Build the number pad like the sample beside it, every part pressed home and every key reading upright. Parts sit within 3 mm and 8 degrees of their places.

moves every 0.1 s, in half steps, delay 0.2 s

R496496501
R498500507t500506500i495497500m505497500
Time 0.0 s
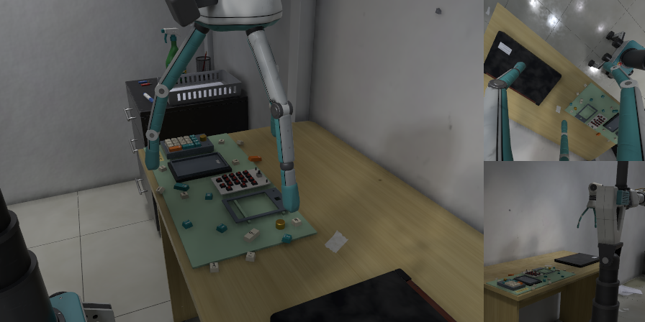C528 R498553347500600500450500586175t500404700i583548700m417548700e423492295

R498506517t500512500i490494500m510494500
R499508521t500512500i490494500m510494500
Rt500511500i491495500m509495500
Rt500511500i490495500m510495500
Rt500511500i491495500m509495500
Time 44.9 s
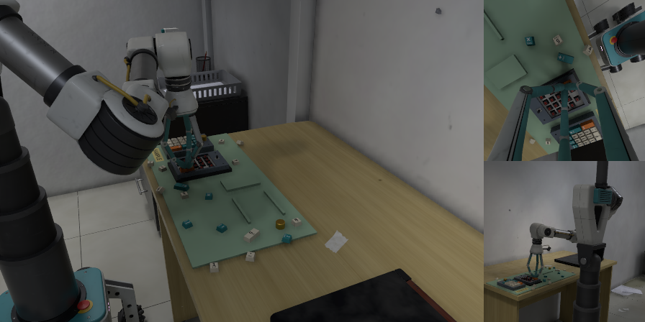C528 R462622475501600500420501560000t500495699i505503699m495503699e454560385

hold
R499522502
R499504502i493496499
R498492501t500502499i496498499m503498499
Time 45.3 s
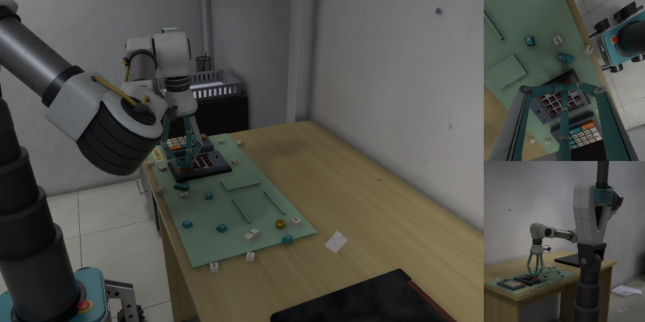C528 R461622475502600501420501560000t500495699i505503698m495503698e454560385

R498482501t500502500i499499500m501499500
R502478491500502500500i498499499m502499499
R510480477500506500500t500505499i494497498m505497498
R524486450500512500500
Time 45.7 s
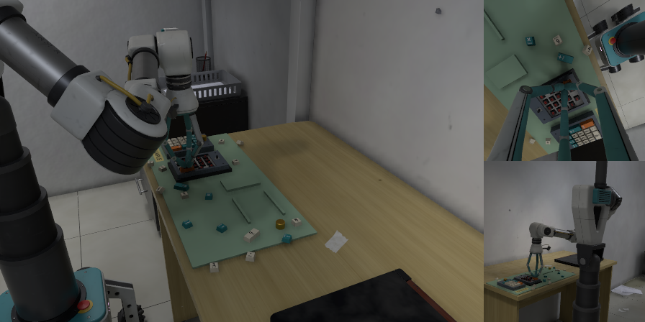C528 R462621475500600500420500560000t500494700i505503700m494503699e454560385

R538488426500516500500i494496498
R550488402500522500500m506496498
R559490387500526500500
R563494380500528500500
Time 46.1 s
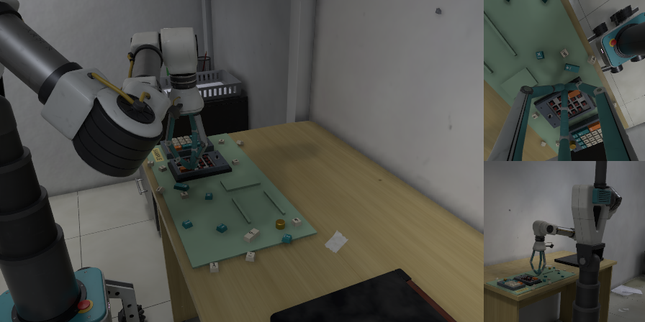C528 R467618466500600500424500565000t500495700i505503700m494503699e454557378

R564496377500528500500
R564498377500528500500t500505498
R564498377500528500500
R566498377500528500500
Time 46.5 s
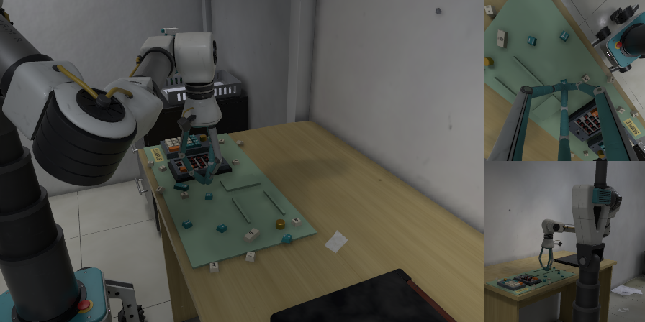C528 R478618445500600500436500577000t500495700i505503700m495503699e450549360

R566498377500528500500
R566498377500528500500
R563500380500528500500
R559506387500526500500
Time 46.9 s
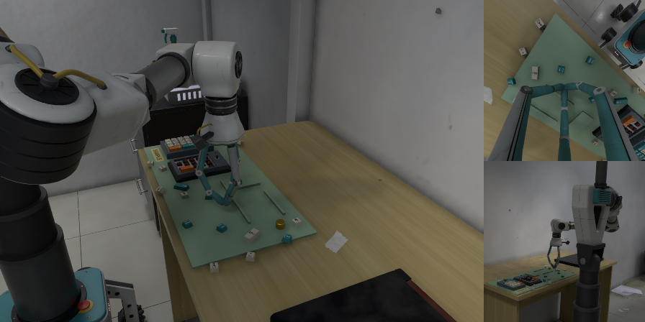C528 R490618423500600501450499587000t500495700i505503700m495503699e445539345

R552514401499524498500
R538522426498518499500
R524526452498512499500
R513524478
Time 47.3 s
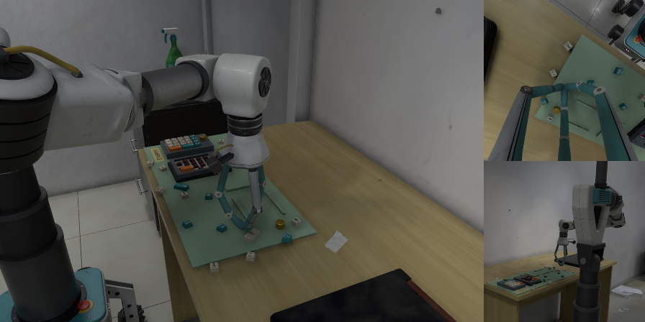C528 R500620404499600501464499593000t500495700i505503700m495503699e440531337

R504518491
hold
Rt500504499
R497498503
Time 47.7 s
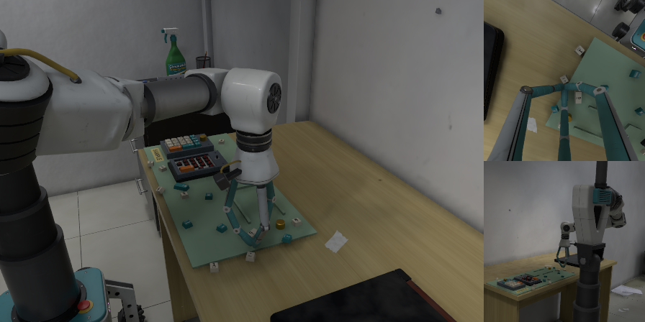C528 R503624399500600500468500595000t500495700i505503700m495503699e439531336

Rt500504498
hold
R496500501
R490506494500502500500
R484512488500504500500
R486514487
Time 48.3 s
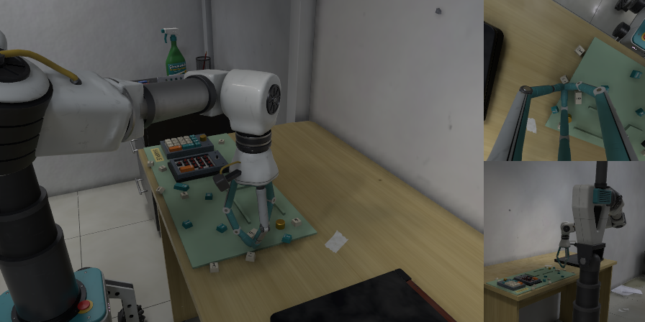C528 R503624399500600500468500595000t500495699i505503700m495503699e439531336

R492512494
R498510499
hold
R499500498
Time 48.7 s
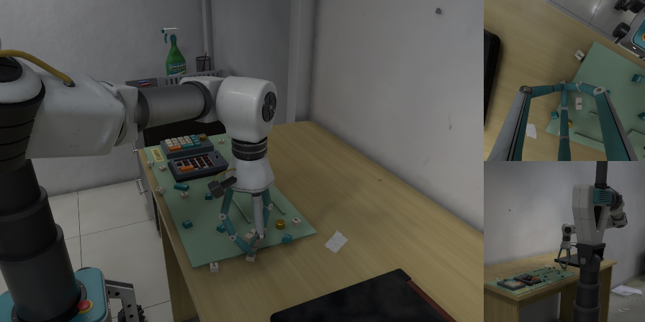C528 R501627397500600500470500595000t500495699i505503700m495503699e438531335

R503498497
R507498496
R507498496
R505496497i494497498
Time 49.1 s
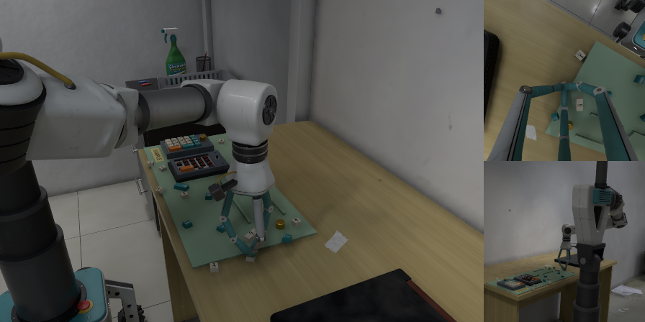C528 R501628397500600500469500595000t500495699i505503700m495503699e438531335

R501494498
R498490501
R497484503i495497498
R497484503t500499499i499499498m501499498
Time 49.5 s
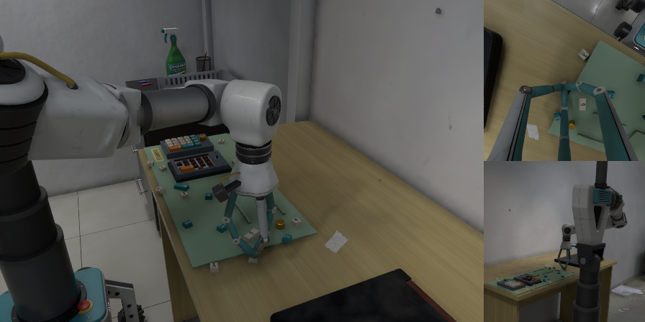C528 R503628396500600500470500595000t500495699i505503700m495503699e438531335

Rt500491500i507504500m494504500
R496494501t500486500i512507500m489506500
R495496503m489506501
hold
